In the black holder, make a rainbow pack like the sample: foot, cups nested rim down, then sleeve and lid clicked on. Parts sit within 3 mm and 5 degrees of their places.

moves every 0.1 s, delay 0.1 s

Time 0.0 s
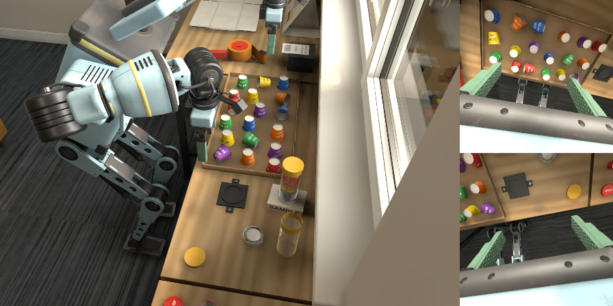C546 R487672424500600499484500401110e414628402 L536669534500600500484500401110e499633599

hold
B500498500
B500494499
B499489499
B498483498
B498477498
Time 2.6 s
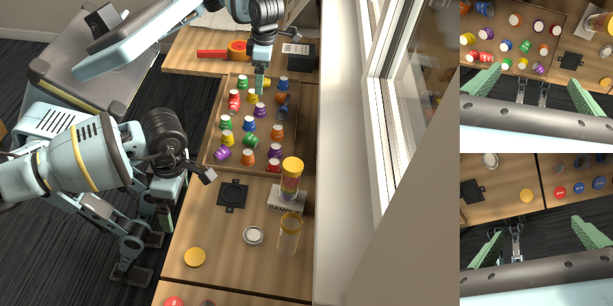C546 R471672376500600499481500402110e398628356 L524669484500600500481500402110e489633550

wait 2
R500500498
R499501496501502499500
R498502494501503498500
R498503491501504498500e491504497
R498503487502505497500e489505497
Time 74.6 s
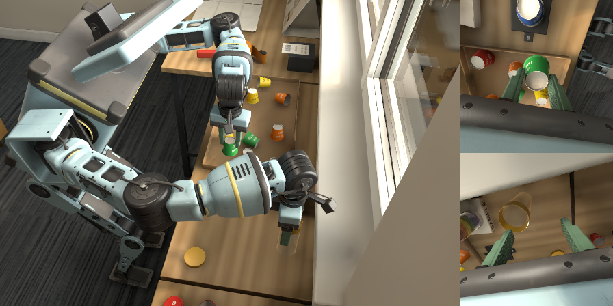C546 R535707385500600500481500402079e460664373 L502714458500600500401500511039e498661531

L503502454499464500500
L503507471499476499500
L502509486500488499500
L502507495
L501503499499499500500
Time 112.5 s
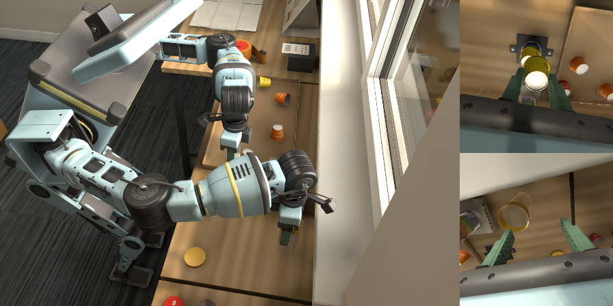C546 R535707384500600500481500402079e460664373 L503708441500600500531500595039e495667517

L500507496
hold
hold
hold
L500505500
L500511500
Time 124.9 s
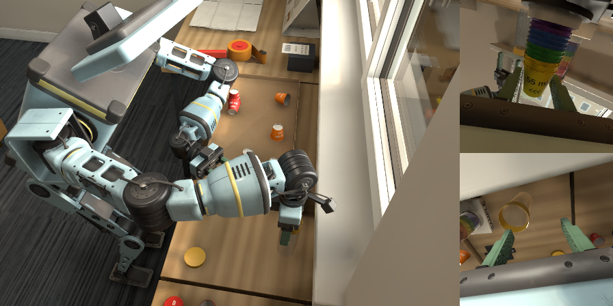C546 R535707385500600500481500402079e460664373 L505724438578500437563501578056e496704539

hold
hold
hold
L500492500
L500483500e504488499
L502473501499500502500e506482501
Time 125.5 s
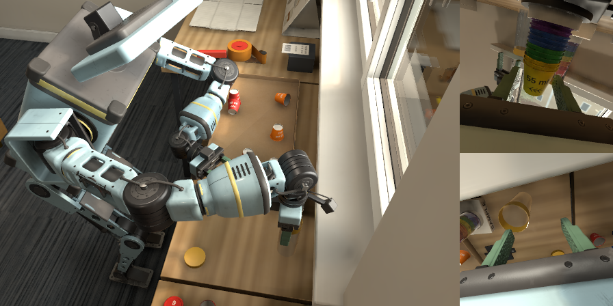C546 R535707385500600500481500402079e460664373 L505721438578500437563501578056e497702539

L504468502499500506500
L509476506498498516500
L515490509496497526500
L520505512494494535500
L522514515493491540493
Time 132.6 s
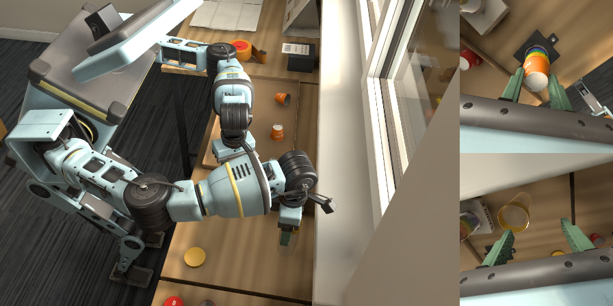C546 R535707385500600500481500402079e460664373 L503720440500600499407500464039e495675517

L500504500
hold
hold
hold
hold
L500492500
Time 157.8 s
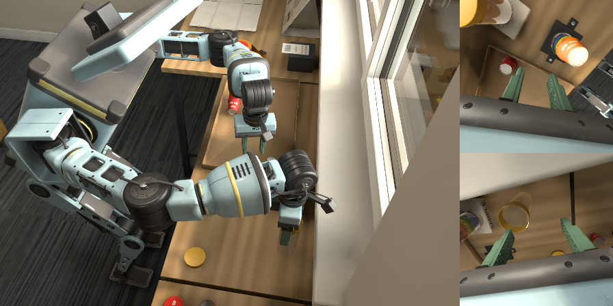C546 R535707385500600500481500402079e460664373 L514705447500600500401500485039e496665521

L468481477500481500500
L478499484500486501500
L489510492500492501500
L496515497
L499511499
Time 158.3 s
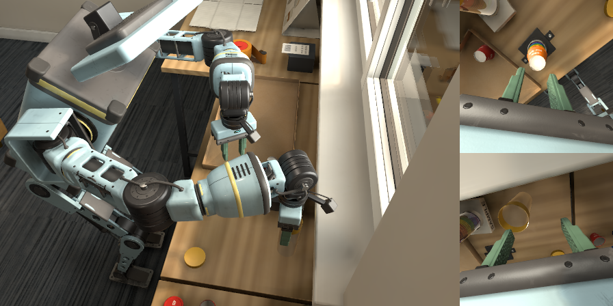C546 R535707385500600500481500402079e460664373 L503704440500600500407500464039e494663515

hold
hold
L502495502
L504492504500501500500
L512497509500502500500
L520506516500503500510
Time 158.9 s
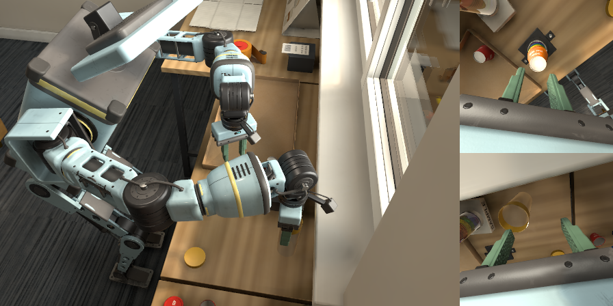C546 R535707385500600500481500402079e460664373 L504703441500600500406500465039e494663517

L530519524500504500500
L535531528500506500500
L538537531500506500500
L538537531500506500500e507517526
L537535530500506500500
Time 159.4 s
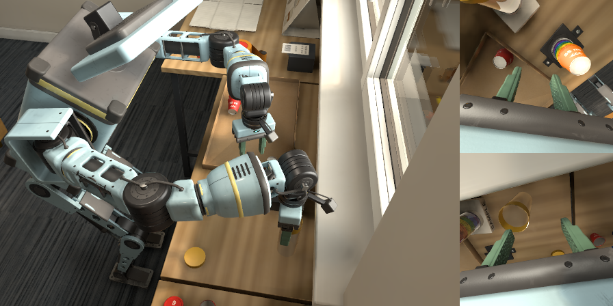C546 R535707385500600500481500402079e460664373 L522716455500600500404500473049e499672529

L533532527500505500500
L525525520500504500500
L517516513
L508507506
L503502503
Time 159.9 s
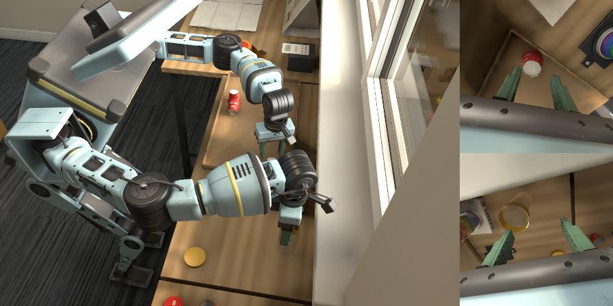C546 R535707385500600500481500402079e460663373 L535729465499600500402499480049e500678534

hold
hold
L500505499
L500510499
L501518500500501500500
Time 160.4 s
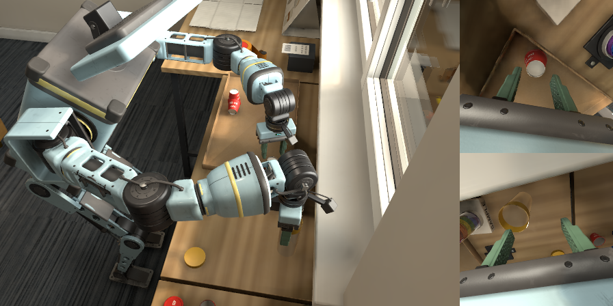C546 R535707385500600500481500402079e460663373 L536730466500600500402500480049e500678534

L501522500
L501520500
L501514500
L500507500
hold
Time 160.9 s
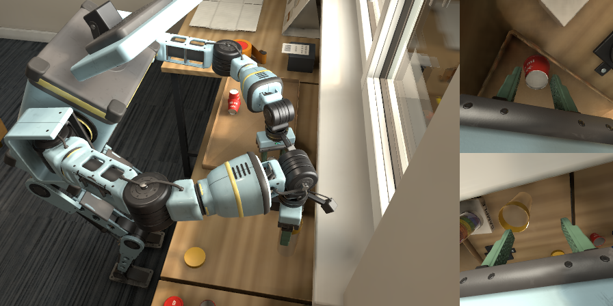C546 R535707385500600500481500402079e460663373 L536739466500600500402500481049e500683534

hold
L500500501500500500493
hold
L500500500
hold
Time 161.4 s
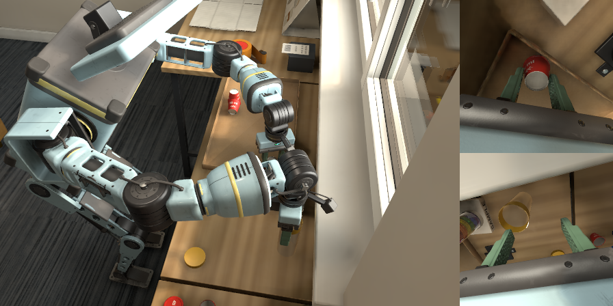C546 R535707385500600500481500402079e460663373 L536740466500600500402500481042e500683534

hold
hold
hold
L500500500500500500497
L500500500500500500497
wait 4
L500492500
L499482499
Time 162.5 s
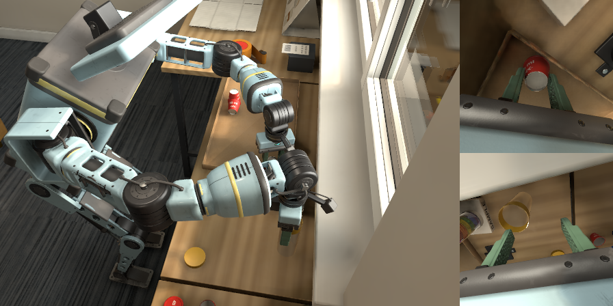C546 R535707385500600500481500402079e460663373 L536740466500600500402500481039e500683534

L494469495500499500500e501481500
L486461489500497500500e500476497
L475456480500496500500
L466455472500495500500
L461457469500494500500
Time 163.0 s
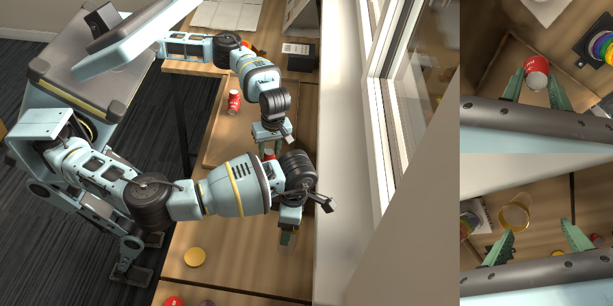C546 R535707385500600500481500402079e460664373 L530723461500600500403500478039e500674532

L460458468500494500500
L460460468500494500500
L462465469500494500500
L470481476500495500500e490486480
L478498483500497500500e494495486
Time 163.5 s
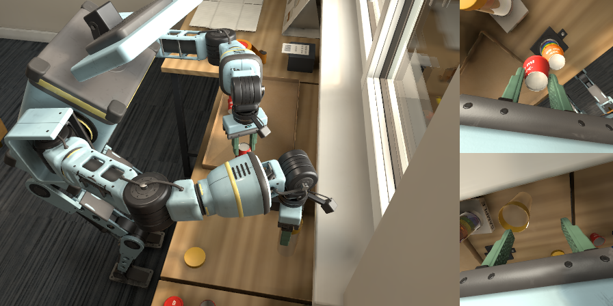C546 R535707385500600500481500402079e460664373 L507700443501600500406500466039e494662517

L489511491500498500500e498504493
L496515497e502508499
L500512500e502507502
Le501501501
hold
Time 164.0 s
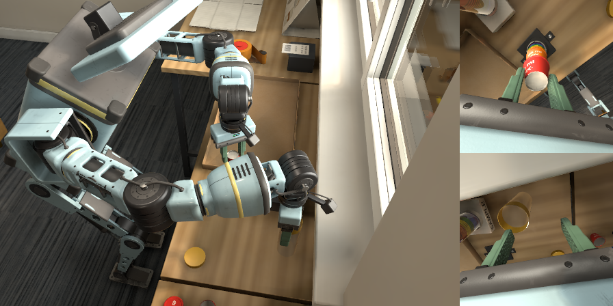C546 R535707385500600500481500402079e460664373 L503705440501600500407500464039e494664516

hold
hold
L500505500
L500511500
L500518500
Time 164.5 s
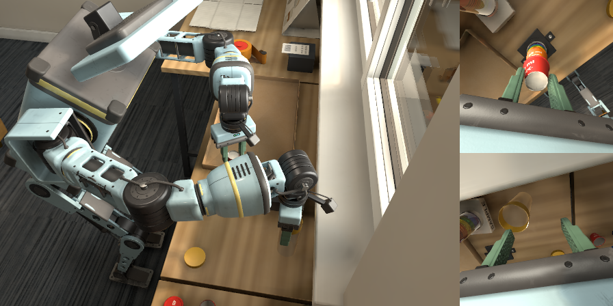C546 R535707385500600500481500402079e460664373 L503706440501600500407500464039e494665516

L500523500
L500524500
L500521500
L500514500
L500508500500500500517
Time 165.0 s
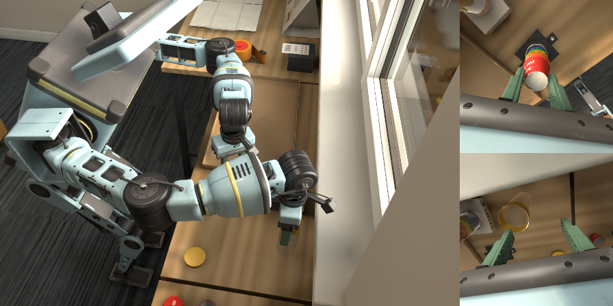C546 R535707385500600500481500402079e460664373 L503717440500600500407500464039e495671516

hold
hold
L500500500
hold
hold
L500493500
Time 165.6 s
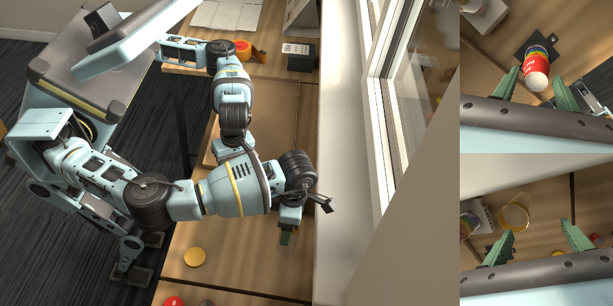C546 R535707385500600500481500402079e460664373 L503719440501600500407500464056e495672516

L500484501e499487501
L500472503500499500500
L500467508500496500500
L500475520500490500500
L501487534500484500500
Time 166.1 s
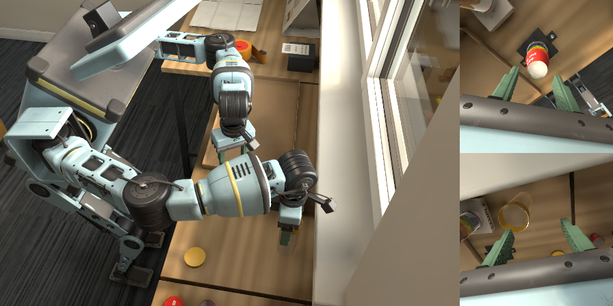C546 R535707385500600500481500402079e460663373 L503707442501600500408501460056e496664520

L502501548500478500500
L501511557500474500493e512506558
L501515561500472501500e508506563
L501515561500471501500
L501515560500471501500
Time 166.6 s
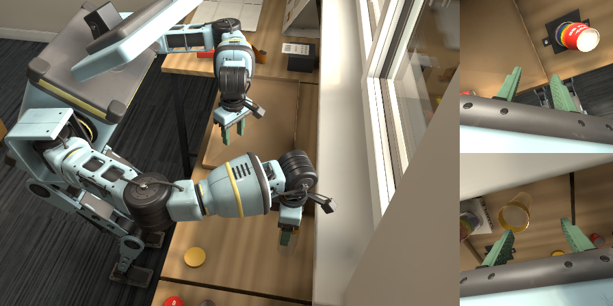C546 R535708385500600500481500402079e460664373 L504709467501600499431500428049e501666543

L501515560500471500500
L501515560500472500500
L501515561500472501500
L501515560501471501500e479506557
L501515560501471501500e474506556
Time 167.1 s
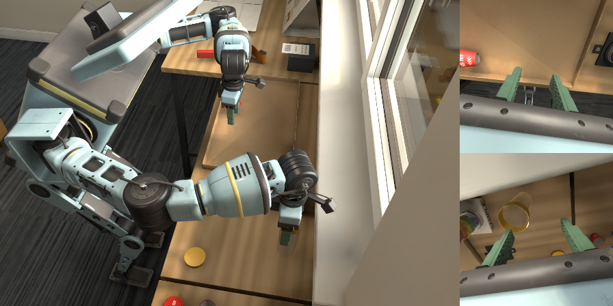C546 R535707385500600500481500402079e460664373 L505717499501600499477499403049e496673576

L501514560500472501500e469507554
L501514560500472500500e465508551
L501515560501472500500e462507547
L501515560501472501500e459505543
L501514558500473500500e458503537
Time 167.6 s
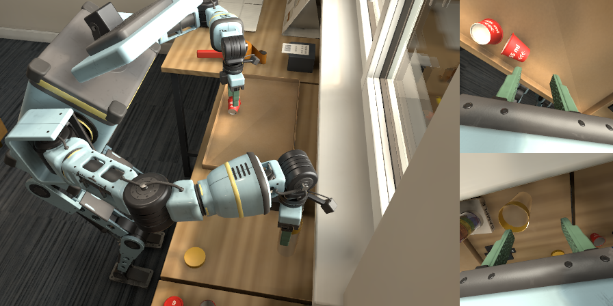C546 R535707385500600500481500402079e460664373 L505725535500600499535499406049e474676609

L501513553500475500500e461503530
L501510540501481500500e470501522
L501506526501488500500
L500503513500494500500
L500501504500498500500
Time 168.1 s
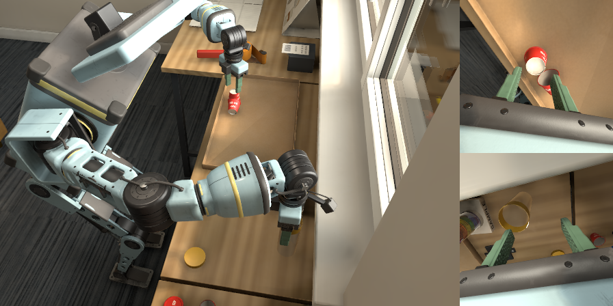C546 R535707385500600500481500402079e460664373 L506731556500600500564499424049e461677619

L500500500
hold
hold
hold
L501504499
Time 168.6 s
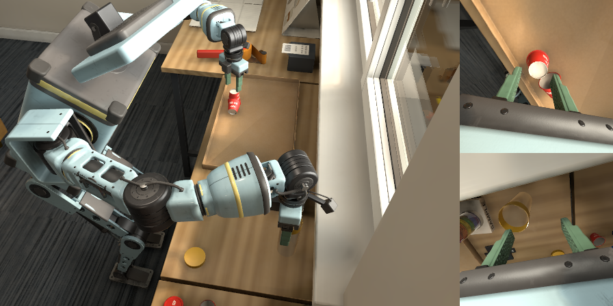C546 R535707385500600500481500402079e460664373 L506731557500600500566499425049e460677619

L502510499
L502516499
L502519499
L501517499
L501512500500500500500
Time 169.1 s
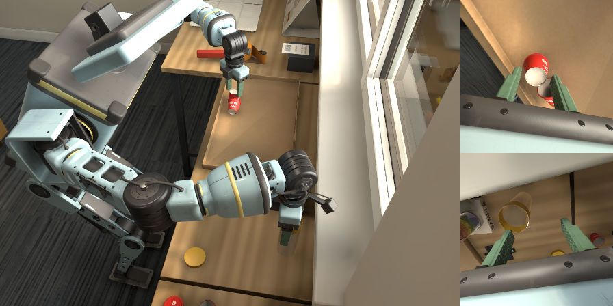C546 R535707385500600500481500402079e460664373 L507739556500600500566500425049e461679619

L500506500
hold
hold
L500500500500500500493
hold
hold
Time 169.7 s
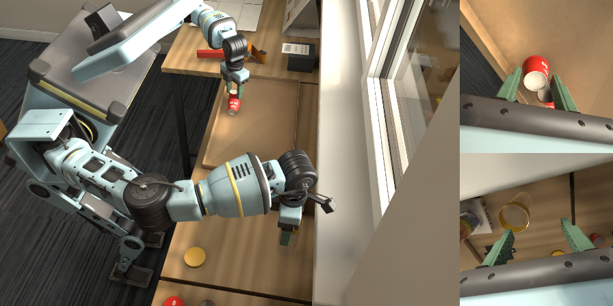C546 R535707385500600500481500402079e460664373 L507740556500600500566500425042e461680619

hold
hold
hold
hold
L500500500500500500497
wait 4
L500493500
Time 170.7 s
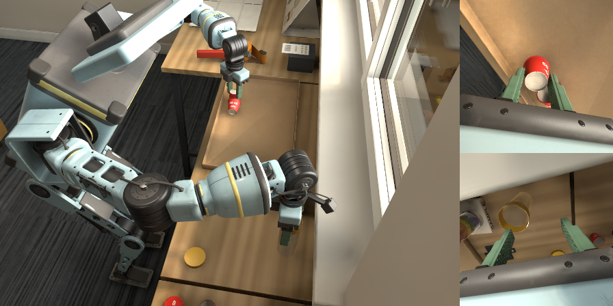C546 R535707385500600500481500402079e460664373 L507740556500600500566500425039e461680619

L500483500
L500470500
L500461499
L499459492500501500500
L499462483500502500500
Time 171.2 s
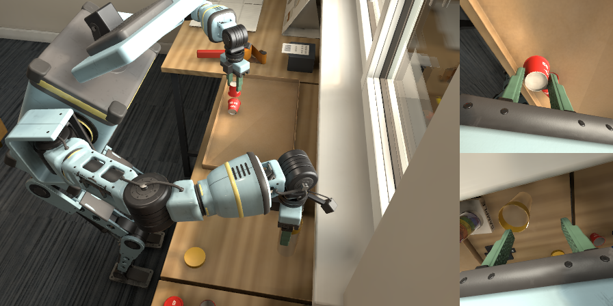C546 R535707385500600500481500402079e460664373 L507726556500600500566499425039e462676618

L499471468500504500500e526489481
L500480454500506500500e535490473
L499487444500508500500e541492464
L499490441500508501500e541492459
L499490439500507500500e539490454
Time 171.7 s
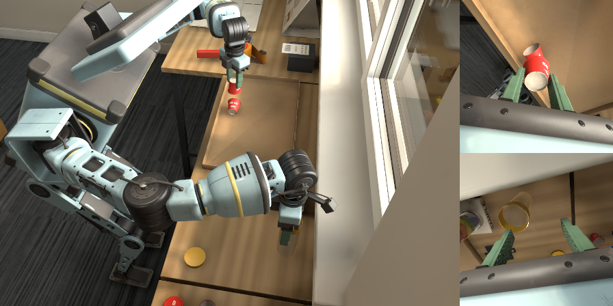C546 R535707385500600500481500402079e460664373 L506714537500600500559500419039e476672607

L499490439500507500500e535490452
L498491439500508500500
L498491439499508500500
L498490440499508500500
L498490440500508500500
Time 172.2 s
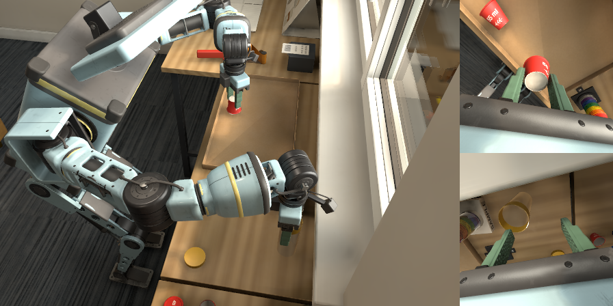C546 R535707385500600500481500402079e460664373 L505709501500600500546500411039e496667574

L498490440500508500500e513489442
L499490440499508499500e507487442
L499490440499508499500
L498490440499508500500
L499490439500508500500
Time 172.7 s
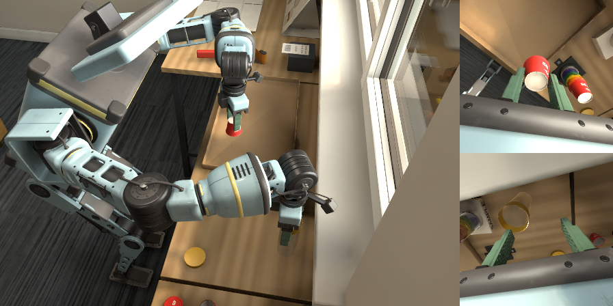C546 R535707385500600500481500402079e460664373 L504703469500600500532500405039e500662542

L499491441500508499500
L499496448499507499500
L499502458499505500500e487499459
L500507474499503500500e491499476
L501509487e496501490
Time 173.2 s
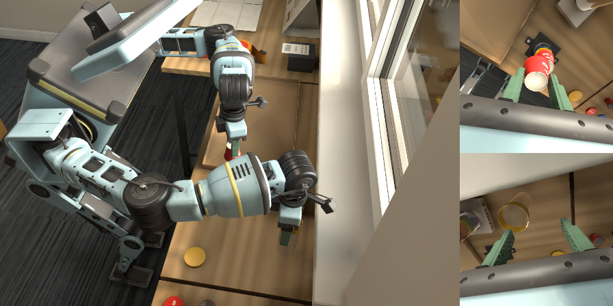C546 R535707385500600500481500402079e460664373 L503701442499600500520500402039e493660516

L501506496e500504496
hold
hold
hold
hold
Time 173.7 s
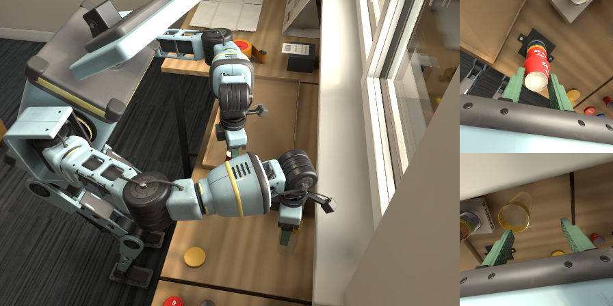C546 R535707385500600500481500402079e460663373 L503703440500600500520500402039e493661516

L501505500
L500511500
L500518500
L500523500
L501524500
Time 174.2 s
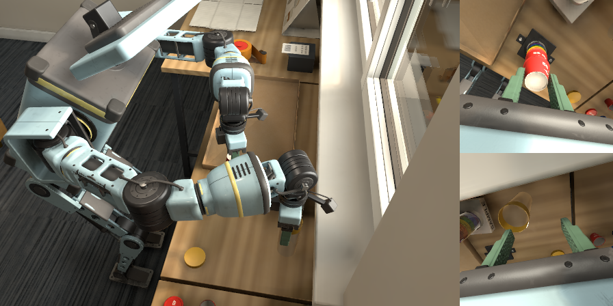C546 R535707385500600500481500402079e460663373 L503708440500600500520500402039e494664516

L501521500
L500514500
L500508500500500500517
L500503500
hold
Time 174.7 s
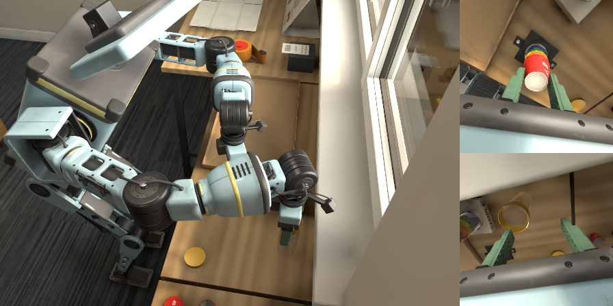C546 R535707385500600500481500402079e460663373 L503717440500600500520500402040e495669516

hold
hold
hold
L500493500
L500484501
L500473502500499500500
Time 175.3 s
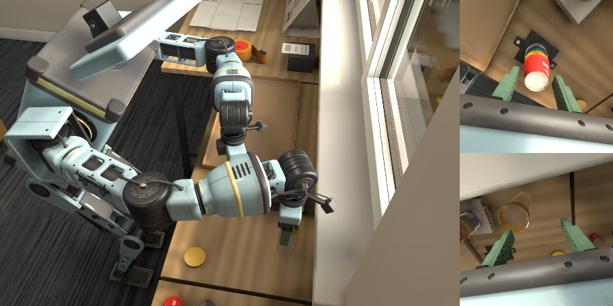C546 R535707385500600500481500402079e460663373 L503716440500600500520500402056e495669516

L500468507501498500500e499480504
L501475519501494500500e503482516
L501488532502489500500
L502503546502484499500
L502512554503481499497
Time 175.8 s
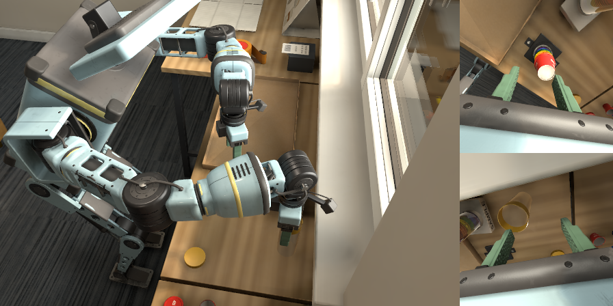C546 R535707385500600500481500402079e460663373 L503704450500600502531501405056e498662528

L501518558503480499500
L501518559503480499500e505506555
L501518559503480499500
L501518559503480499500
L501519559504480499500
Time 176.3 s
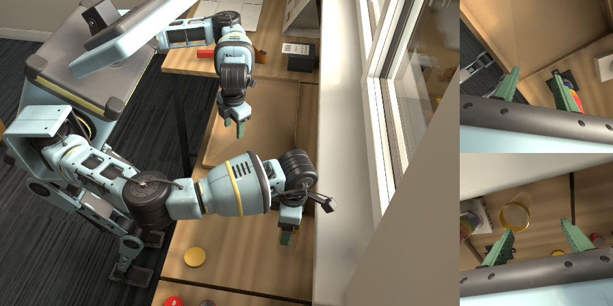C546 R535707385500600500481500402079e459662373 L504713481502600506564504423053e500666557

L502516558504480498500
L501517558503480497500e487506550
L501517559503480497500e483504550
L501516559503480497500
L502515557503480497500
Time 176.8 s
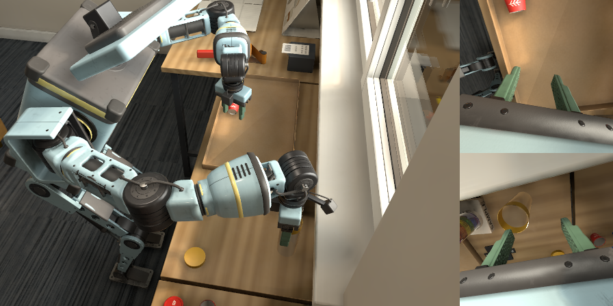C546 R535707385500600500481500402079e459663373 L505722513503599512588504452053e492670585

L501518556503481497500
L502515551503483497500
L501511539502487498500
L500507526501492498500
L500504512501496499500e493498508
